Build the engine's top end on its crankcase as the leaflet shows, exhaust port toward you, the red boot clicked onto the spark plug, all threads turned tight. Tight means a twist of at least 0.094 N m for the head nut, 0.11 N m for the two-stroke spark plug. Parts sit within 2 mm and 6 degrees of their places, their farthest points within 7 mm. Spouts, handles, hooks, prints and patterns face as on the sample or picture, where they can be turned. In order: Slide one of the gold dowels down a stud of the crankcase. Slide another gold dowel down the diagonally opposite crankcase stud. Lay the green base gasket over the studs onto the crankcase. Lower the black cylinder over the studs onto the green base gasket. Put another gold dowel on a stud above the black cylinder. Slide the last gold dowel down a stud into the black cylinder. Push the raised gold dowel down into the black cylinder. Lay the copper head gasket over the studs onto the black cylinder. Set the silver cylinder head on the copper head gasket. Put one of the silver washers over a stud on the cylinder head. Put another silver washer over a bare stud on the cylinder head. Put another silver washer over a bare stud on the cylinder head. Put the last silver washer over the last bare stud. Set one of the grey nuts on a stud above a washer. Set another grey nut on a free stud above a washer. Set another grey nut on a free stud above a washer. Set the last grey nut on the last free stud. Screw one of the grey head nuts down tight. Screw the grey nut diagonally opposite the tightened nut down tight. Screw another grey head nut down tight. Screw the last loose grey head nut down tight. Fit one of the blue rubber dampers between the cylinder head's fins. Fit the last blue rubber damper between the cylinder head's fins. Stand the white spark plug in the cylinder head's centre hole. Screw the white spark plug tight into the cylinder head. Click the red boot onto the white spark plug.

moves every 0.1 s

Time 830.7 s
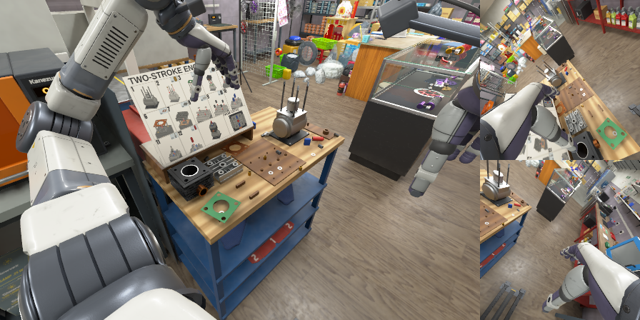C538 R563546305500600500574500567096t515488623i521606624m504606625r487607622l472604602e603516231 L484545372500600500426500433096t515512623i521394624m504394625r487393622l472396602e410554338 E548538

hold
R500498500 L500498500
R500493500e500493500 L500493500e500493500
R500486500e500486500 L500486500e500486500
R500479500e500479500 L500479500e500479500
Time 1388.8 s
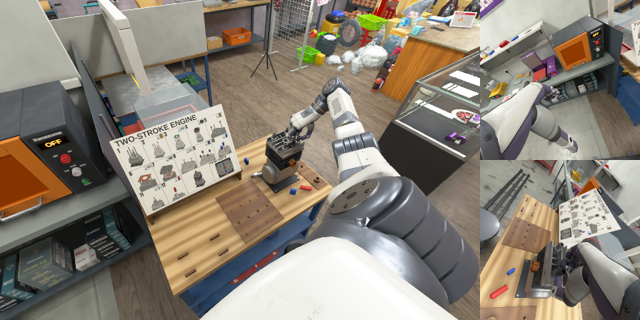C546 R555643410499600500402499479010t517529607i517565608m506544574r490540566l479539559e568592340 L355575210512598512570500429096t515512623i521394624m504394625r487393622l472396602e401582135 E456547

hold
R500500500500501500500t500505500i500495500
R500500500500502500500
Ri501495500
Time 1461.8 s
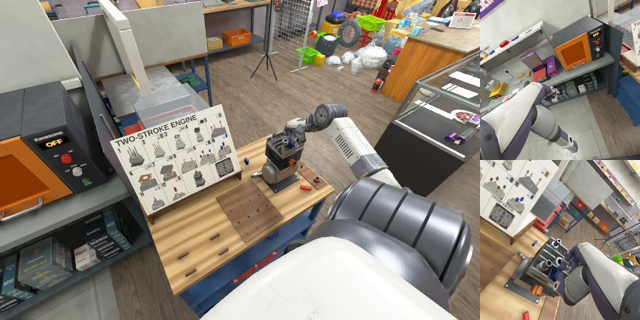C546 R549643407499600501446498584000t518540603i519556605m506544573r490540564l478539558e588608311 L355575210512598513570500429096t515512623i521394624m504394625r487393622l472396602e401582136 E456547

Rt502511495i502489496m500500497r500500497l501500497
R502509498t501506497i501493498l501500499
R502504497t501499501i500500501m500500501r500500501l501500501
R502497497t500490503i499508503m500500502r500500502l500500502
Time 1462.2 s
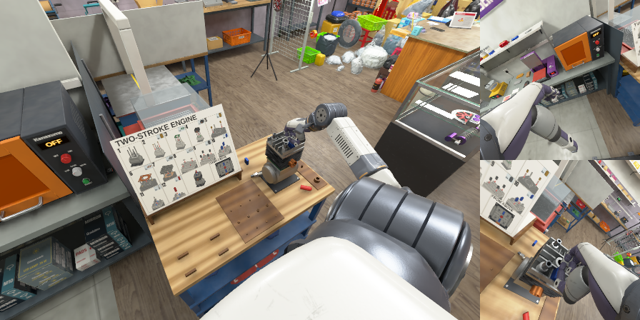C546 R549643406500600501446499584000t518542603i519554604m507544572r490540563l479539557e588608310 L355575210512598512570500429096t515512623i521394624m504394625r487393622l472396602e401582135 E456547

R502487497t500487505i498511504r500500502
R501482498t499488504i498511503m500500502r500500502l500500502
R500483500t500495501i499505501
R499490500i500501500
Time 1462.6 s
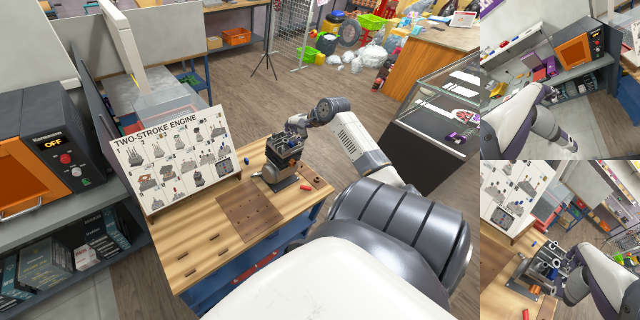C546 R549638406500600500446500584010t518529607i518566608m507544574r490540566l479539559e589606311 L355575210512598512571500429096t515512623i521394624m504394625r487393622l472396602e400582135 E456547

Rt500500499i500499500
hold
hold
R501500500
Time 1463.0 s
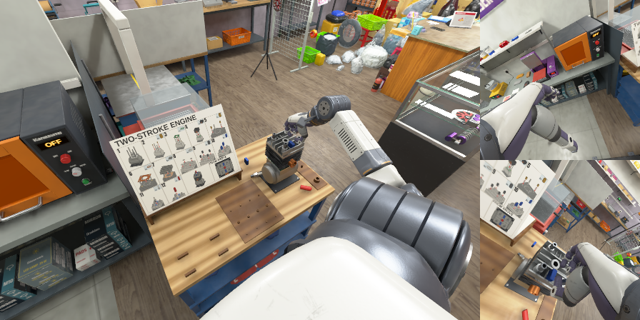C547 R549637405500600500446500584010t518529606i518565608m507544574r490540566l479539559e589606311 L355575210512598512570500429096t515512623i521394624m504394625r487393622l472396602e400582135 E456547

R500499500t499494500i499506500
R499496500t499492502i499508500
R495492501t499493501
R487491504501501498500t500497500
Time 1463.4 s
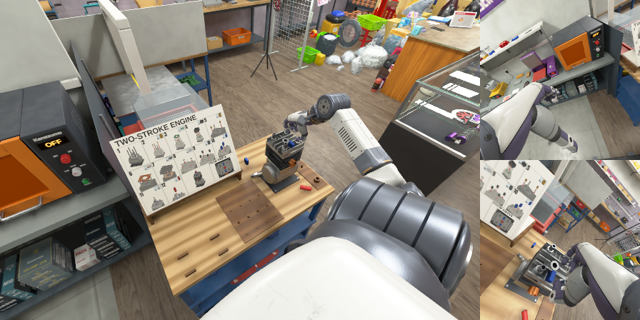C546 R548635406500600500446500584021t517522607i517572608m507544574r490540566l479539559e589605311 L355575210512598512570500429096t515512623i521394624m504394625r487393622l472396602e400582135 E456547

R476493506502501497500t500499499
R463496509503501495500
R453500512504500494500
R448509515505500493500
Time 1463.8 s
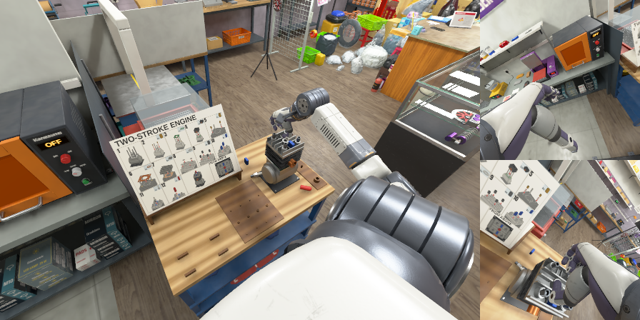C546 R534634410507600504447500585022t517522606i517573608m507544574r490540566l479539559e585604318 L355575210512598512570500429096t515512623i521394624m504394625r487393622l472396602e400582135 E456547

R449519517505500493500
R453528520504501494500
R459533523504501494500
R465537527504500494500
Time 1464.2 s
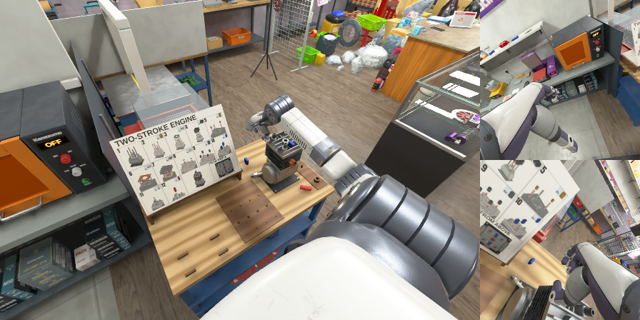C546 R517645418516598509447500585022t517522606i517573608m507544574r490540566l479539559e572607326 L355575210512598512570500429096t515512623i521394624m504394625r487393622l472396602e400582135 E456547

R471538530504499494500
R478538531504499494500
R484535530504499495500
R489529525503499496500
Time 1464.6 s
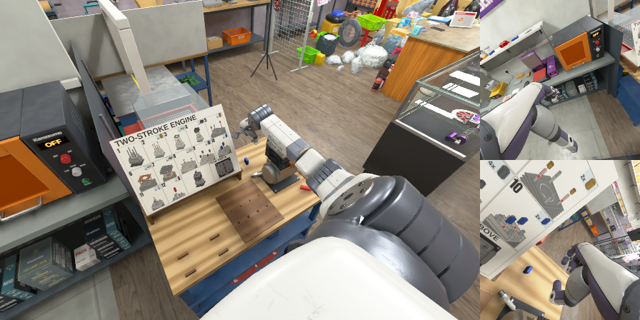C547 R509658429523596514446501584022t517522606i517573608m507544574r490540566l479539559e556609332 L355575210512598512570500429096t515512623i521394624m504394625r487393622l472396602e400582135 E456547

R492522520503500497500
R495516513502500498500
R497510508
R499505504
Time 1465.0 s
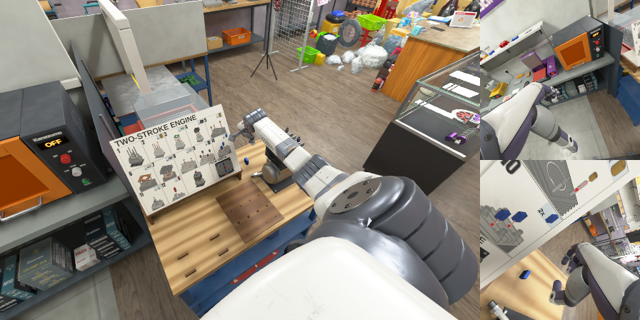C547 R507664434525595516446500584022t517522606i517573608m507544574r490540566l479539559e548608335 L355575210512598512570500429096t515512623i521394624m504394625r487393622l472396602e400582135 E456547

hold
hold
hold
R500503500 L500502500
R500508500e499509499 L500508500e500508500
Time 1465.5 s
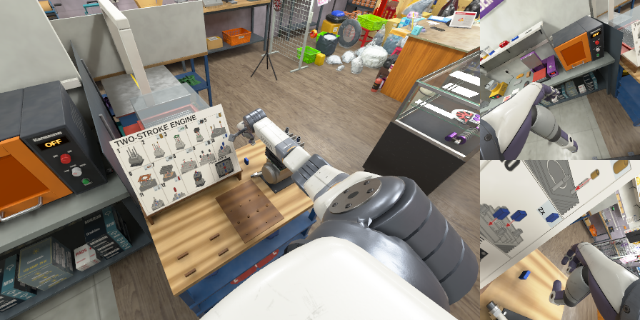C546 R507664435525595516446500584022t517522606i517573608m507544574r490540566l479539559e547608335 L355575210512598512571500429096t515512623i521394624m504394625r487393622l472396602e400582135 E456547

R500517500e500518499 L500517500e500517500
R500525500e500525499 L500525500e500525500
R500530500e499526499 L500529500e502528500
R500529500e499525499 L500529500e502527500
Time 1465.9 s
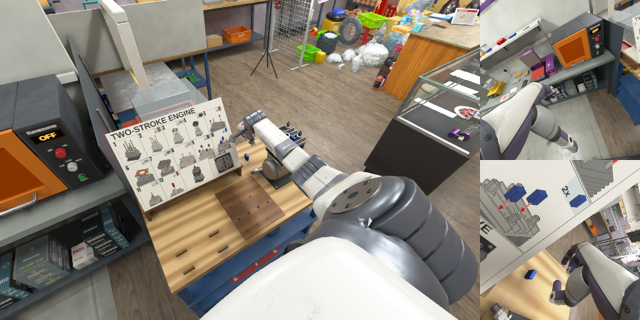C547 R507666435525595516446500584022t517522606i517573608m507544574r490540566l479539559e547608335 L355576210512598512570500429096t515512623i521394624m504394625r487393622l472396602e401581135 E456547

R500526500e499525500 L500527500e501526500
R500523500e500524500 L500524500e500524500
R500523500e500524500 L500523500e499523500
R499522500e501524500 L500521500e499522500
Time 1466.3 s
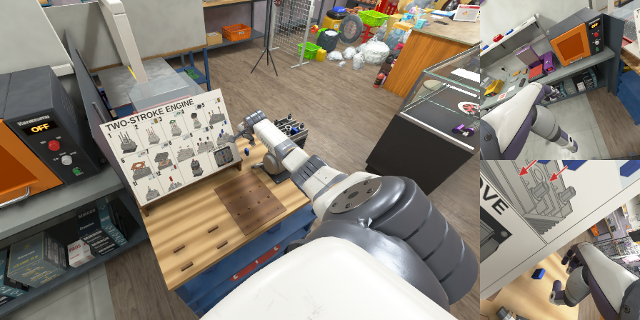C546 R507666435525595516446500584022t517522606i517573608m507544574r490540566l479539559e546608335 L355576210512598512570500429096t515512623i521394624m504394625r487393622l472396602e401582135 E456547

R500516500e502522500 L500516500e497517500
Re502513500
hold
R500500500 L500499500
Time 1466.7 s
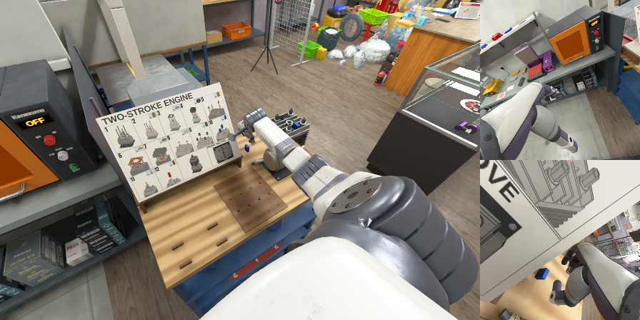C547 R507664435525595516446500584022t517522606i517573608m507544574r490540566l479539559e547609335 L355574210512598512571500429096t515512623i521394624m504394625r487393622l472396602e400581135 E456547

hold
hold
R500501500
R500505500
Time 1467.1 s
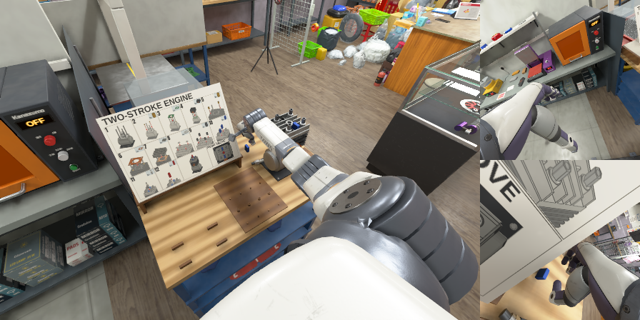C547 R507664435525595516446500584022t517522606i517573608m507544574r490540566l479539559e547609335 L355575210512598512571500429096t515512623i521394624m504394625r487393622l472396602e400581135 E456547

R500511499
R500518499
R499521499501501499500
R499522499
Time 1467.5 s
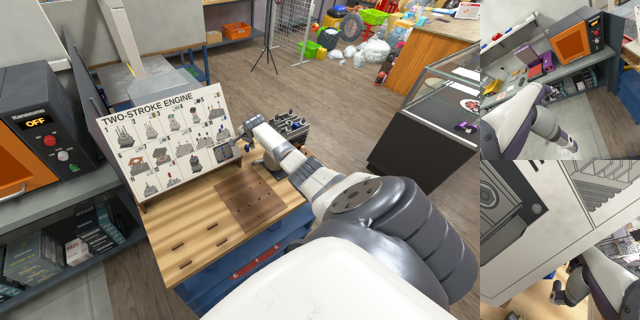C546 R507671434526595516447500585022t517522606i517573608m507544574r490540566l479539559e545610335 L355575210512598512570500429096t515512623i521394624m504394625r487393622l472396602e400581135 E456547

R500520499
R500516500
R500511500
R500506500
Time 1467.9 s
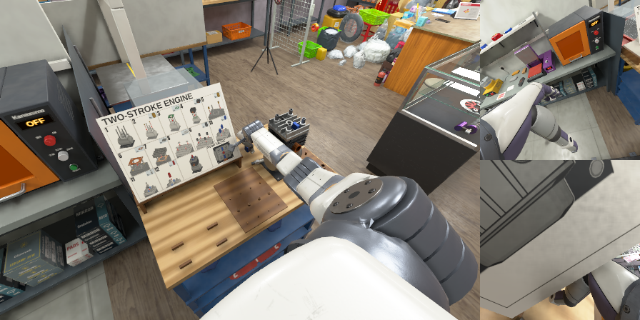C546 R507676434526595516447500585022t517522606i517573608m507544574r490540566l479539559e542610335 L355575210512598512570500429096t515512623i521394624m504394625r487393622l472396602e400581135 E456547

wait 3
R499500500
hold
R499500499
hold
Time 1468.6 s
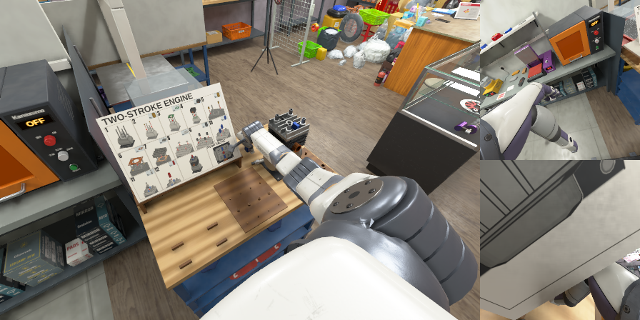C547 R506677434526595516447500585022t517522606i517573608m507544574r490540566l479539559e542610334 L355575210512598512570500429096t515512623i521394624m504394625r487393622l472396602e400581135 E456547

hold
hold
Rt500505500i500495500
hold
Ri500495500
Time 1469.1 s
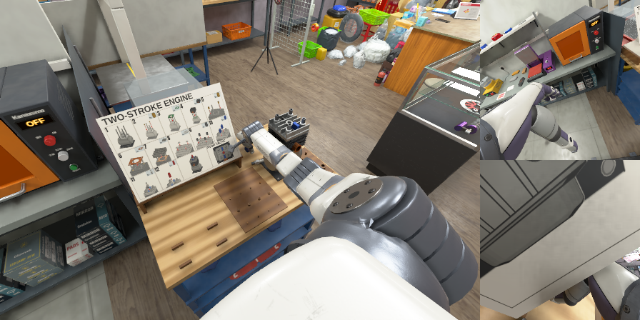C546 R507677434526595516447500585016t517525606i517569608m507544574r490540566l479539559e542611334 L355575210512598512570500429096t515512623i521394624m504394625r487393622l472396602e400581135 E456547

Ri500495500
Rt500501500i500495500
Rt501502500i501495500
Rt500499499i500499499
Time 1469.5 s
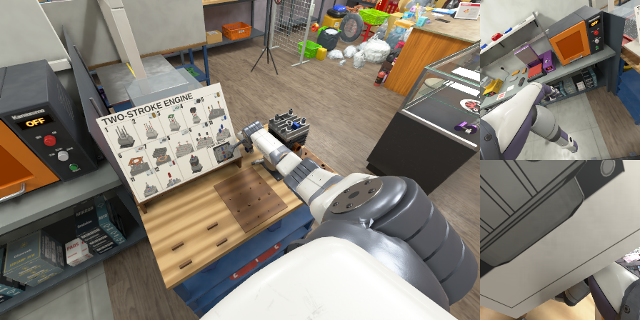C546 R507677434526595516447500585013t517526607i517565608m507544574r490540566l479539559e542610334 L355575210512598512570500429096t515512623i521394624m504394625r487393622l472396602e400581135 E456547

Rt500502499i500498498m500500499r500501499l500500499
Rt500504498i501496497m500500497r500500497l500500497
Rt500505498i501495498
Rt500506498i501493498m500500497r500500497l501501497
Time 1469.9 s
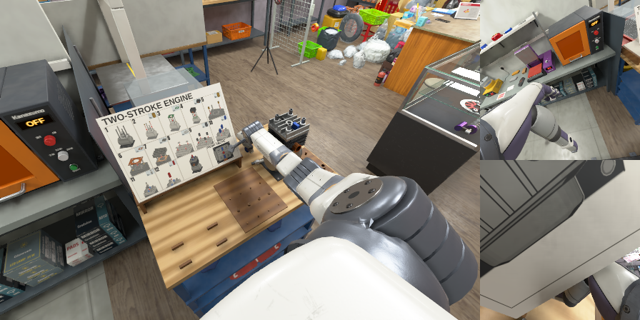C547 R507677434526595516447500585011t517528606i518564607m507544571r490540563l479539557e542610334 L355575210512598512570500429096t515512623i521394624m504394625r487393622l472396602e400581135 E456547

Rm500500497r500500497l501501498
Rm500500497r500500497l501501498
Rm500500497r500500497l500500498
hold
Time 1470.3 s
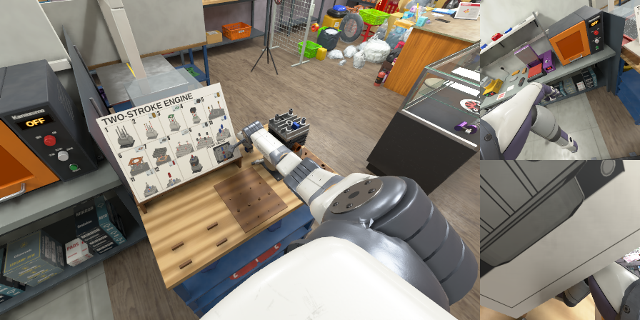C546 R507677434526595516447500585011t517528606i518564608m507544567r490540560l479540554e542610334 L355575210512598512570500429096t515512623i521394624m504394625r487393622l472396602e400581135 E456547

Rm500500497r500501497l500500498
R500497500t501509496i502489495m500500497l500501498
R500492500t501514494i503485492
R500483501i503484492m500501498r499501499
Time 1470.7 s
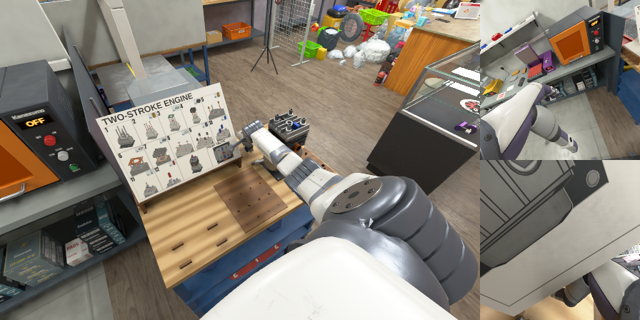C547 R507675434526595516447500585010t517528607i518564608m507544564r491541557l479541552e542611334 L355575210512598512570500429096t515512623i521394624m504394625r487393622l472396602e400581135 E456547

R500474501t501515493i503483492l500501499
R500468500499500501500r499501499
R500467499r500502499
R500472500
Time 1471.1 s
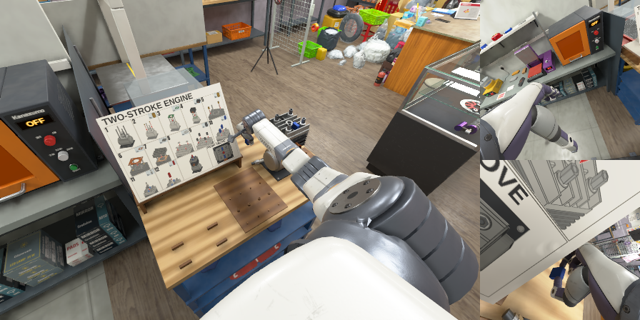C546 R506663434525595516447500585011t517528607i518563609m507545563r490543556l478542551e546609335 L355575210512598512570500429096t515512623i521394624m504394625r487393622l472396602e400581135 E456547

R500481500
R500490500
R500495501
hold
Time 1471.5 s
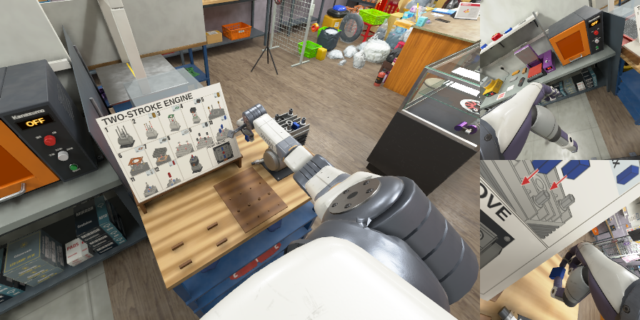C546 R506659434525595516447500585011t517528607i518563609m507545563r490543556l478542551e548608335 L355575210512598512570500429096t515512623i521394624m504394625r487393622l472396602e400581135 E456547

hold
hold
R500495499t502519490i504481488 L500496500
R501488500t503529482i506473479r500500501 L500490500
R503477500t504532479i507470476 L500480500
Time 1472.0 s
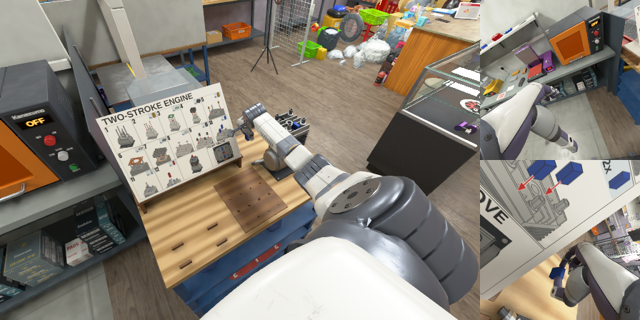C547 R506658434525595516447500585010t518529607i518563609m507545563r490543556l478542551e549608335 L355574210512598512570500429096t515512623i521394624m504394625r487393622l472396602e400580135 E456547

R507467501500500499500t504533477i507469474r499500500 L500472500
R515457501r500500499 L500465500
R524451501500499499500 L500462499
R529449501500498499500t504531478 L500466499
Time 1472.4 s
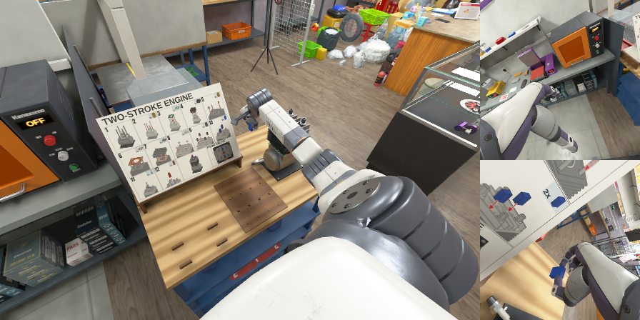C547 R510645434526595516447500585009t518531607i518565609m507545563r490543556l478542551e555604337 L355563210512598512570500429096t515512623i521394624m504394625r487393622l472396602e396571135 E456547

R530449500500498499500 L501472500
R531449499500498499500 L500482500
R531451495500499499500 L500489500
R533455488500499499500 L499495500
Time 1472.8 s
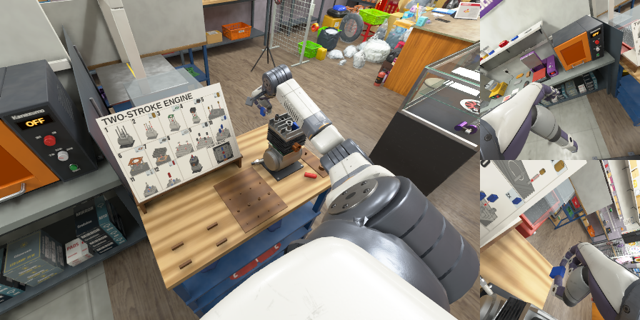C547 R522625434527595517445501583009t518531607i518565609m507545563r490543556l478542551e565597338 L355553210512598512570500429096t515512623i521394624m504394625r487393622l472396602e394564136 E456547

R535463479500499499500
R533474473501498499500
R529487471
R521500475
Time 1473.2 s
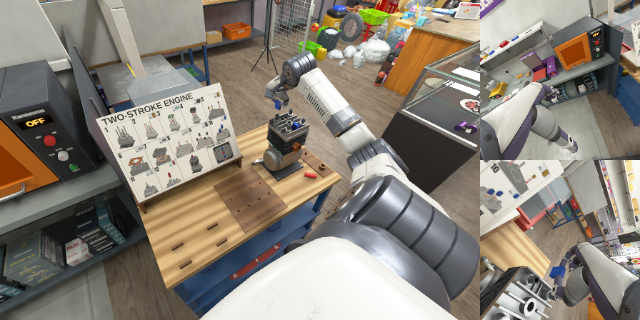C546 R536612425528594519443500582009t518531607i518565609m507545563r490543556l478542551e579594333 L355552210512598512571500429096t515512623i521394624m504394625r487393622l472396602e393564136 E456547

R514509482500500500500
R507513490
R502512496
R500507499 L500500500
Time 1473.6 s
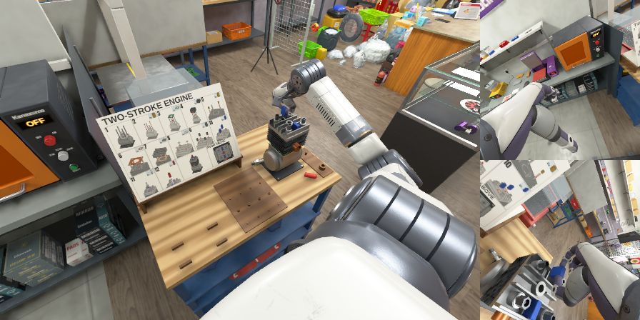C547 R540615420528594519443500582009t518531607i518565609m507545563r490543556l478542551e583597327 L355552210512598512571500429096t515512623i521394624m504394625r487393622l472396602e394564136 E456547

hold
hold
hold
hold
R501502500501500498500
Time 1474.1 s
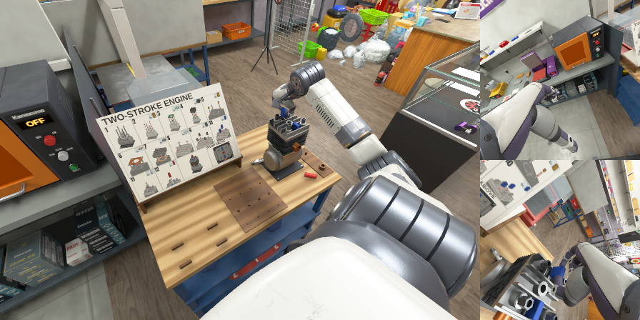C546 R540616420528594519443500582009t518531607i518565609m507545563r490543556l478542551e583597327 L355552210512598512570500429096t515512623i521394624m504394625r487393622l472396602e394564136 E456547

R501505499502500497500
R501507499
R500508500
R500508500
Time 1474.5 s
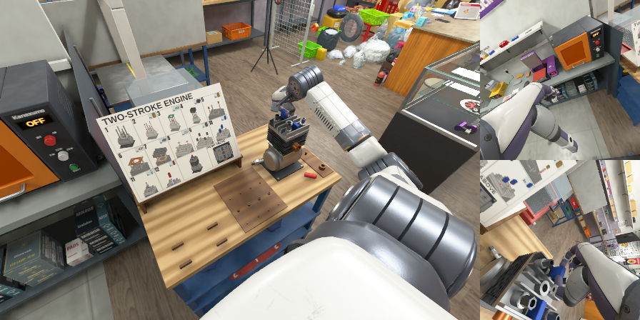C546 R540618420530593521443500582009t517531607i518565609m507545563r490543556l478542551e583598327 L355552210512598512570500429096t515512623i521394624m504394625r487393622l472396602e394564136 E456547

R500510500
hold
hold
Rt506529480i508466473
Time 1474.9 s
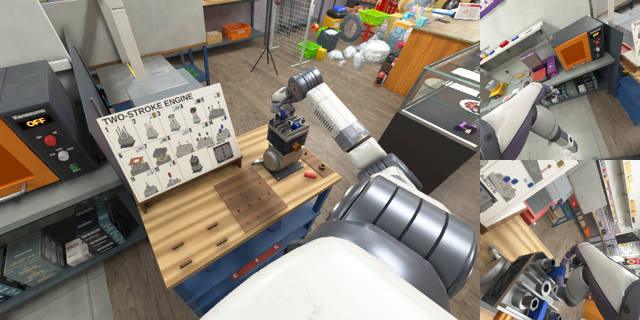C546 R540618420530593522443499582008t516532606i518566608m507545563r490543556l478542551e583598326 L355552210512598512570500429096t515512623i521394624m504394625r487393622l472396602e394564136 E456547

R501507501
hold
hold
R501508501
R501510501
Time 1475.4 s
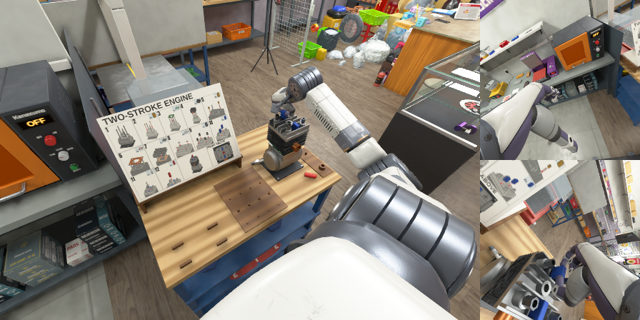C546 R540619420530593522443499582008t516532606i518566608m507545563r490543556l478542551e583598326 L355552210512598512570500429096t515512623i521394624m504394625r487393622l472396602e394564136 E456547

R501512501
R501513500
R501514500
R501514501
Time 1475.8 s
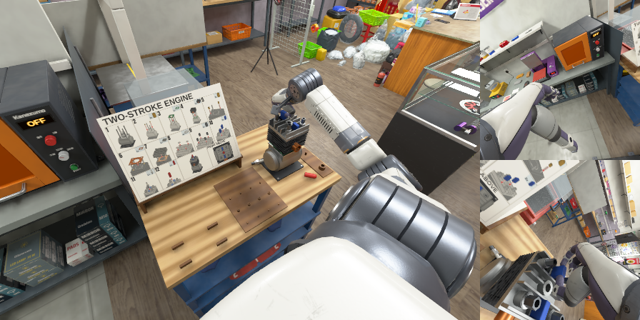C546 R540620420530593522443499582008t515532605i518567607m507545563r490543556l478542551e583599326 L355552210512598513570500429096t515512623i521394624m504394625r487393622l472396602e394564137 E456547

R501513501t507529482i508465475
hold
hold
hold
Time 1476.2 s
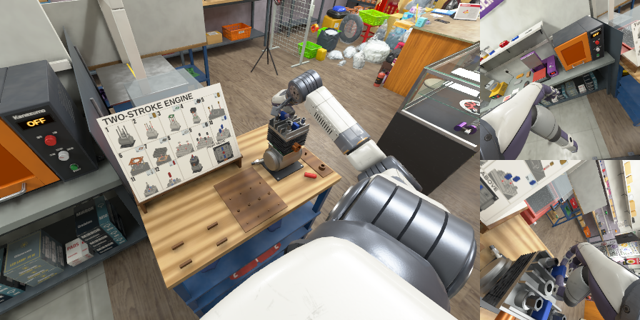C546 R540621420530593522443499582009t516532605i518567607m507545563r490543556l478542551e583599326 L355552210512598513570500429096t515512623i521394624m504394625r487393622l472396602e394564137 E456547

R501511501
R501513501
R501514500
R501515500
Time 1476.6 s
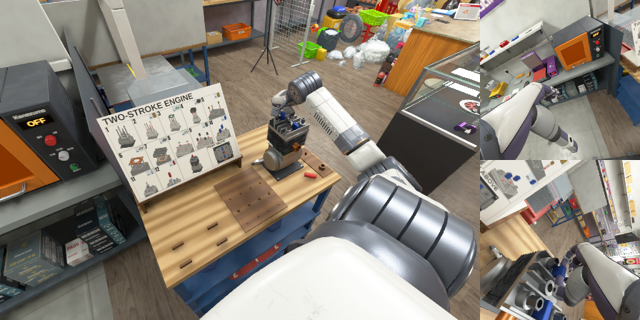C546 R540621420530593522443499582009t516532605i517567607m507545563r490543556l478542551e583600326 L355552210512598513570500429096t515512623i521394624m504394625r487393622l472396602e394564137 E456547

R501516501
R500516501
hold
hold
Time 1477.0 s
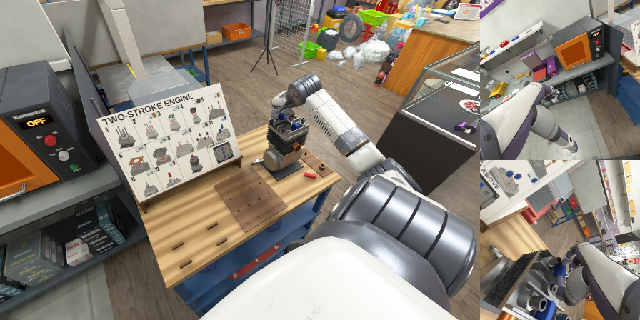C546 R540622421530593523443498582009t517532605i517567607m507545563r490543556l478542551e583600325 L355552210512598513570500429096t515512623i521394624m504394625r487393622l472396602e394564137 E456547

hold
R500511500t504523487i506472483
R500510500t501508497i502489496
R500508500t500499500i500501500
R500506500t500497500i500504500
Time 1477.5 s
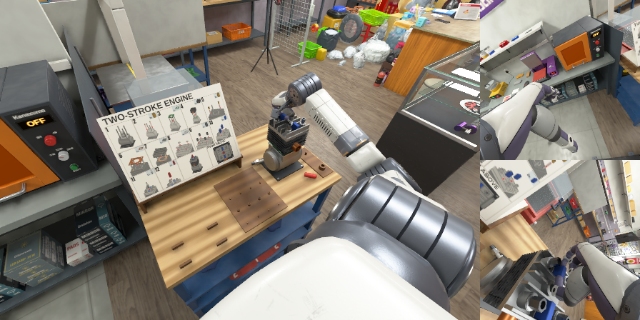C546 R540622420530593522443499582009t517531606i517566607m507545563r490543556l478542551e583600325 L355552210512598512570500429096t515512623i521394624m504394625r487393622l472396602e394564136 E456547

R500503500498500500500t500497500
R500500500498500501500
R500497501497501504500
R501495502494501508500i499502501
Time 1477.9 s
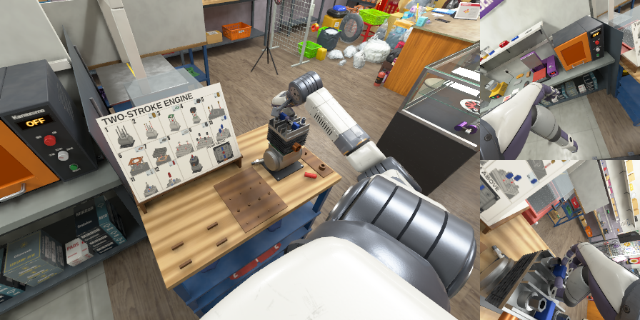C546 R540622420528594520443500582014t517528605i517569607m507545563r490543556l478542551e583600325 L355552210512598512570500429096t515512623i521394624m504394625r487393622l472396602e394563136 E456547

R501492502491501513500t499498500i499501501m500500501r500499501l500499501
R502491502489501516500t500498500i500499500m500499503r500499502
R502491502490502516500i500499500m500499504r500500503l501498502
R501493502491502514500t500498501i500499500m500499506r500499504l501498503
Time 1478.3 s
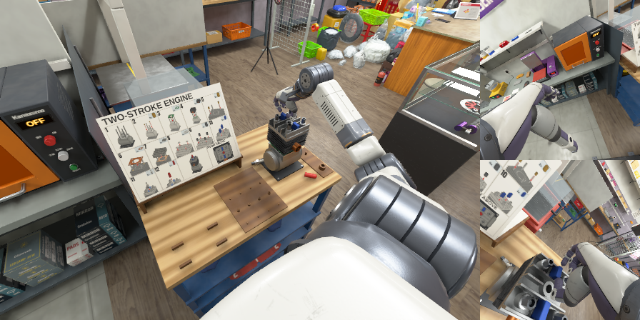C546 R540619420510599507445500583016t516526605i517570607m507544566r490542558l478541552e581598327 L355552210512598512570500429096t515512623i521394624m504394625r487393622l472396602e394563136 E456547

R500495502494501510500t500499501m500500506l501499505
R500497501496501506500m500500505r500497504
R501498500498500503500t501499500m500500504r500498504l500500503
Rl500499502
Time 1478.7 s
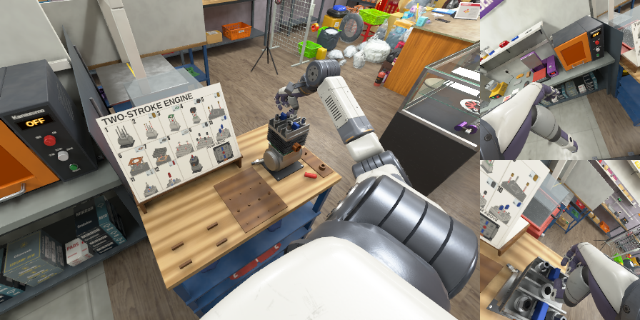C547 R540618420500600500446500584016t517525606i517569607m507543573r490539563l479540557e580598329 L355552210512598512570500429096t515512623i521394624m504394625r487393622l472396602e394563136 E456547

Rr500500502l500500502
hold
Rr500501501
Rr500501501
hold
Rt500512500i501489500
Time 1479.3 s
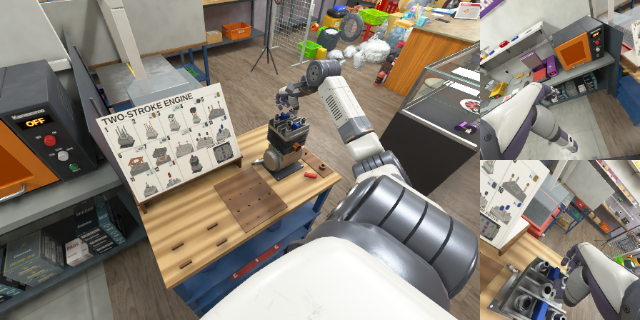C546 R540618420500600500446500584017t517524606i517569607m507543574r490540565l479539559e580598329 L355552210512598512570500429096t515512623i521394624m504394625r487393622l472396602e394563136 E456547

hold
Ri501493500
Ri500498500
Rt501496499i501496498m500500499
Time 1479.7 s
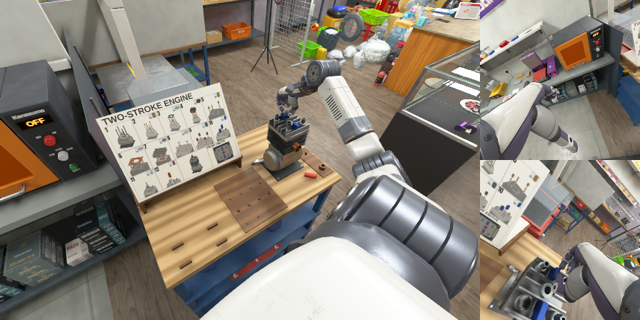C546 R540618420500600500446500584000t517536606i518559608m507543574r490540566l479539559e580598329 L355552210512598512570500429096t515512623i521394624m504394625r487393622l472396602e394563136 E456547

Rt500496500i500498500m499500500
Rt500500501
Rm500500501
Rt500502500i500499500
